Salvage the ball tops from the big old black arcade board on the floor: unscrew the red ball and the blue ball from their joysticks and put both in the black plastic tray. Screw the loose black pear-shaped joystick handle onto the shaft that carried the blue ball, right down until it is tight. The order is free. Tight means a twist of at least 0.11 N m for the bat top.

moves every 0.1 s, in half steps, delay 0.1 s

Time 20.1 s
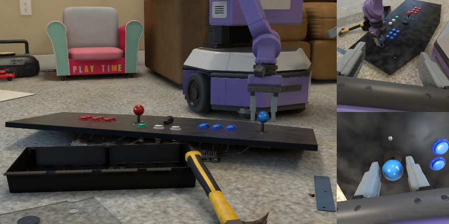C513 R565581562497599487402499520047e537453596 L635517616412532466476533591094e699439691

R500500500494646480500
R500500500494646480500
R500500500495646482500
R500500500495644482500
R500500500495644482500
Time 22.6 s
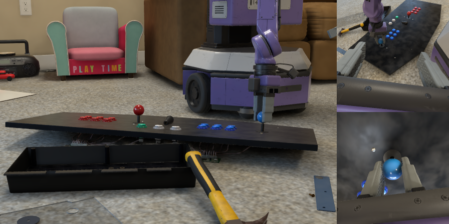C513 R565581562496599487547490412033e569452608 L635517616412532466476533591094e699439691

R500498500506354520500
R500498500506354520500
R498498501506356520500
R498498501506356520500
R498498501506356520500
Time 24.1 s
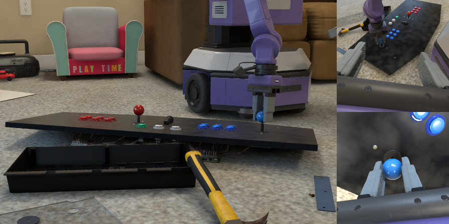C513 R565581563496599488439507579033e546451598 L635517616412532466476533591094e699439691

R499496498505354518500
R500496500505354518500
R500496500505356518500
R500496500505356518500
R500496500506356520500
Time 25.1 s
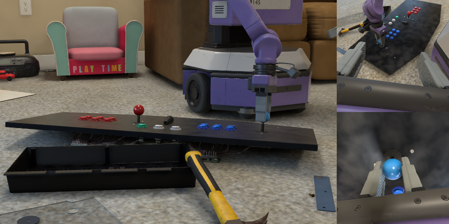C513 R565581562496599487457487411033e524459594 L635517616412532466476533591094e699439691

R500496500500498500500
hold
hold
R500496500500500500514
hold
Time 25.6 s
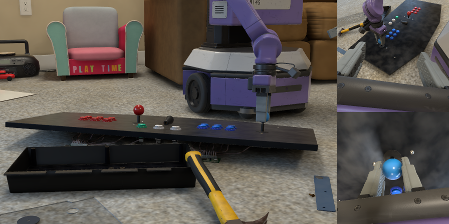C513 R565581562497599487460487409037e524459594 L635517616412532466476533591094e699439691

hold
hold
R500500500499512498500
R500500500497554495500
R500500500496600488500
R500500500495632482500e533482503
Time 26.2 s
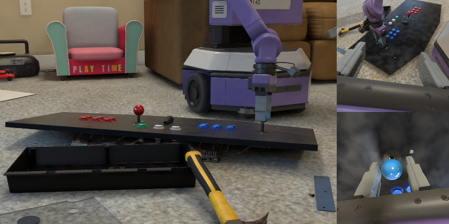C513 R565580562497599487452487413047e524458594 L635517616412532466476533591094e699439691

R500500500494644480500
R500500500494646480500
R500500500494646480500
R500500500494646480500
R500500500494646480500
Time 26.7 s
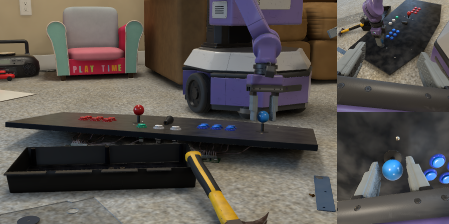C513 R565581562497599487401495487047e534454596 L635517616412532466476533591094e699439692

R500500500495646482500
R500500500495646482500
R500498500495646482500
R500500500494646480500
R500500500494644480500
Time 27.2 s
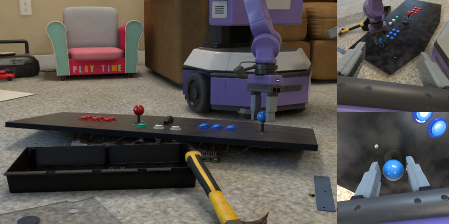C513 R565581562496599487454510588047e546450599 L635517616412532466476533591094e699439691

R500500500494644480500
R500500500495644482500
R500500500495646482500
R500500500494646480500
R500500500494646480500
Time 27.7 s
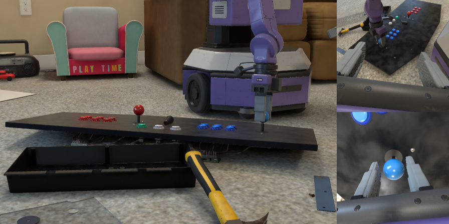C513 R565581562496599487558513580047e556450602 L635517616412532466476533591094e699439691

R500500500494644480500
R500500500494644480500
R500500500494644480500
R500500500494646480500
R500500500494646480500
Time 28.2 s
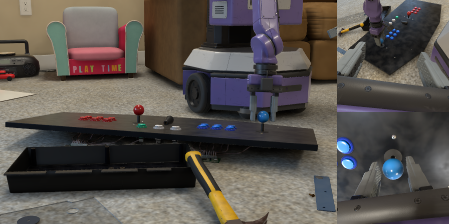C513 R565581562496599487599502484047e563450605 L635517616412532466476533591094e699439691

R500500500494646480500
R500500500494644480500
R501502502495634482460
R500500500496592488460
R500500500499546494460
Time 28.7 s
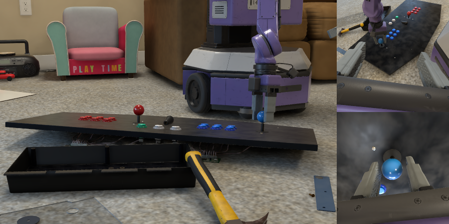C513 R565581562496599487531489406047e569452609 L635517616412532466476533591094e699439691

hold
hold
R500500500500498500460
R500500500500498500490
R500500500500498500490
R500500500501488502490
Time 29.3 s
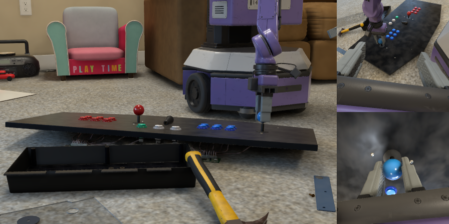C513 R565581562496599487512488401033e571453609 L635517616412532466476533591094e699439691

R500500500501446506500
R500500500502400512500
R500500500505368518500
R500500500506358520500
R500498500506356520500
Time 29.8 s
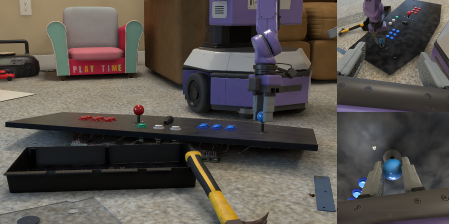C513 R565581562497599486556491418033e567451607 L635517616412532466476533591094e699439692

R498498501506354520500
R498498501506354520500
R498498501507354521500
R498498501507356521500
R497498499507354521500
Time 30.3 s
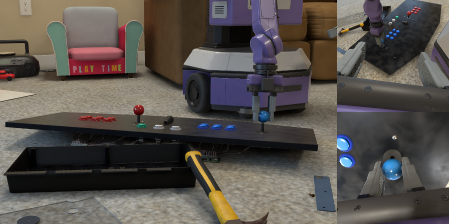C513 R566581562497599487599504512033e560450604 L635517616412532466476533591094e699439692

R497498499506354520500
R497498499504354520500
R497498499504356520500
R497498499504356520500
R496496497504356520500
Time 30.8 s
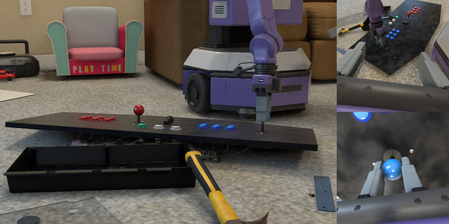C513 R566581563497599487533513593033e553450601 L635517616412532466476533591094e699439692

R498496496504354520500
R499496498503354519500
R499496498503354519500e445508486
R499496498503354519500
R501496497505354518500
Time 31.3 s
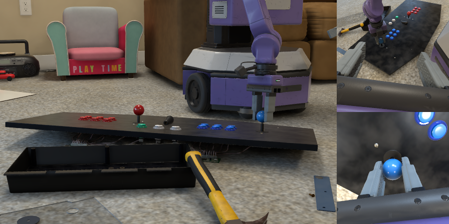C513 R565581563496599488431506572033e543451598 L635517616412532466476533591094e699439691

R501496497505354518500
R502496499505356518500
R500496500505354518500
R500496500505354518500
R500496500505354518500e448524496
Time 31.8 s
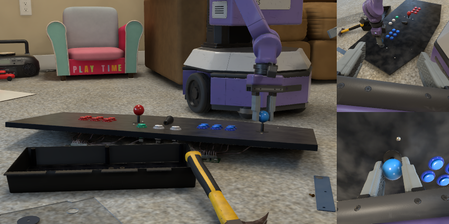C513 R565581562496599487405492471033e531455595 L635517616412532466476533591094e699439692

R500496500505366518500
R500496500504408512500
hold
R500496500501488502500
hold
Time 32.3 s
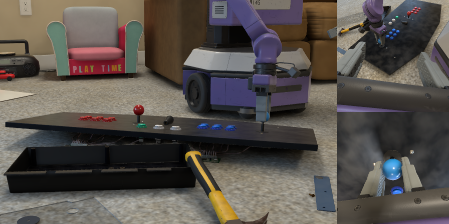C513 R565581562497599487459487410033e523459594 L635517616412532466476533591094e699439692

hold
hold
R500496500500500500514
hold
hold
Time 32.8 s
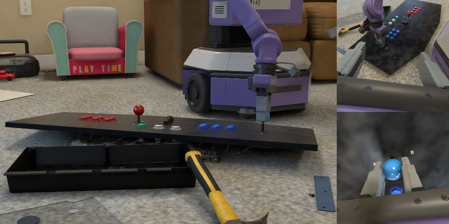C513 R565581562496599487460487409041e524459594 L635517616412532466476533591094e699439691

hold
R498500501499512498500
R498500501499554494500
R500500500495600487500
R500500500495632482500e535482502
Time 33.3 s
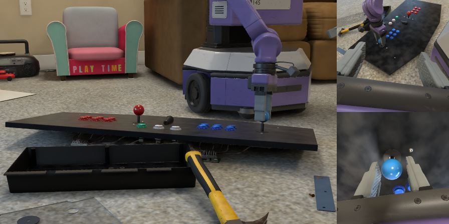C513 R565580562496599487452487413047e524458594 L635517616412532466476533591094e699439691

R500500500494642480500
R500500500494646480500
R500500500495646482500
R500500500495646482500
R500500500495646482500
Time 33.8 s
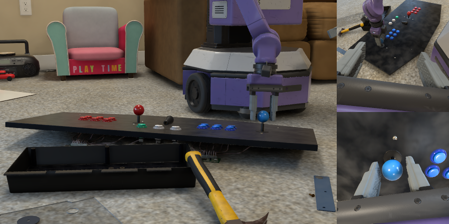C513 R565580562497599487400498509047e533453596 L635517616412532466476533591094e699439691

R500500500494646480500
R500500500494646480500
R500498500494646480500
R500500500495646482500
R500500500495646482500
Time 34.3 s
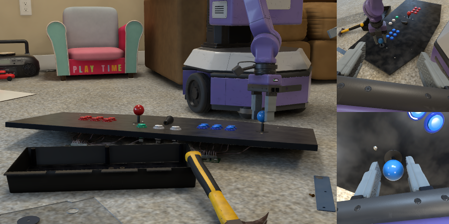C513 R565580562497599487464511593047e546450598 L635517616412532466476533591094e699439691

R500500500495644482500
R500500500494644480500
R500500500494644480500
R500500500494646480500
R501500502495646482500
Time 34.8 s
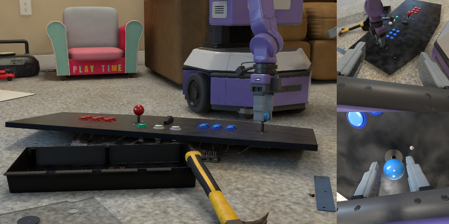C513 R565580562497599487567512573047e555449602 L635517616412532466476533591094e699439691

R500500500494646480500
R500500500494644480500
R500500500494644480500
R500500500494644480500
R500500500494646480500
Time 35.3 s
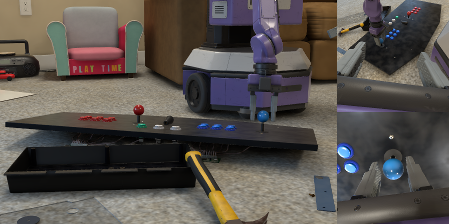C513 R565580562496599487596500473047e562450605 L635517616412532466476533591094e699439691

R500500500494646480500
R500500500494646480500
R502500499495634482460
R500500500496590488460
R500500500499544494460
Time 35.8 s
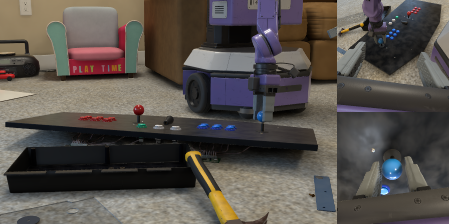C513 R565581562496599487522488403033e569452608 L635517616412532466476533591094e699439691

R500500500499512498490
R500500500500490500490
R500500500501446506490
R500500500505400513500
R500500500505366518500
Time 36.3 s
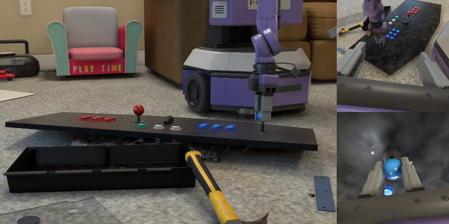C513 R565581562497599487528488405032e570452609 L635517616412532466476533591094e699439691

R500500500506356520500
R500500500506354520500
R500500500506356520500
R498500501506356520500
R498500501506354520500
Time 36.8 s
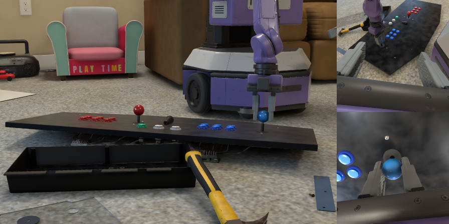C513 R566580562497599487598500479032e563450605 L635517616412532466476533591094e699439691

R498500501507354521500
R498498501505354522500
R497498499505356522500
R497498499504356520500
R497498499504356520500
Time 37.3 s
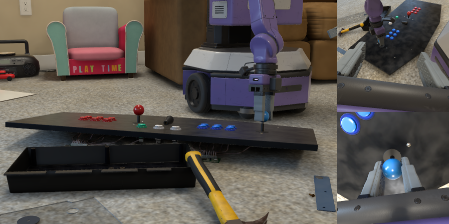C513 R566580562497599487562512577032e556449602 L635517616412532466476533591094e699439691

R496498497504354520500e456502485
R496498497504354520500
R496498497504354520500
R498498496504354520500
R498498496503354519500
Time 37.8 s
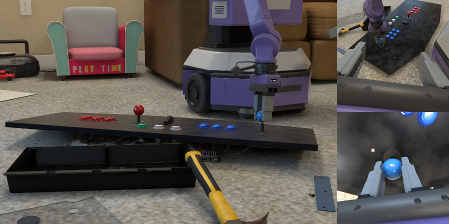C513 R565580563497599488458510590032e546450599 L635517616412532466476533591094e699439692

R501498497503356519500
R501498497503356519500
R501496497503354519500
R501496497505354518500
R501496497507354517500
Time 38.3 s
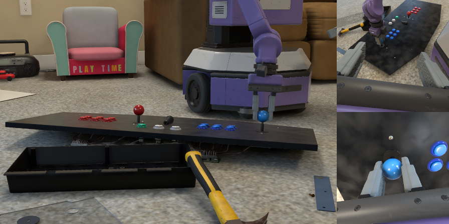C513 R565580563495599487400496503032e535453596 L635517616412532466476533591094e699439692

R502496499507354517500
R500496500505354518500e448524496
R500496500504366516500
R500496500504408512500
R500496500503454505500
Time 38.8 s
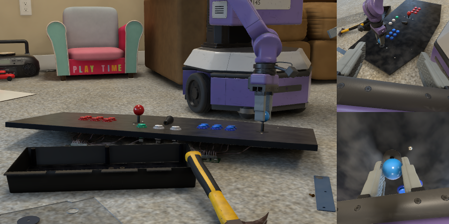C513 R565580562496599486450486415032e525458594 L635517616412532466476533591094e699439692

hold
hold
hold
R500496500500500500515
hold
